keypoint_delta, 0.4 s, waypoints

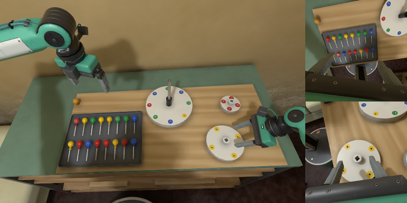R 288 658 259, -62 78 9, 15 0 99, 65. L -237 437 365, 0 100 0, 95 0 -31, 110. Base. Camera 763, -6 83 55, 100 7 0

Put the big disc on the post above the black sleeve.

R494518501501499507500499495 L500500500 B500500500
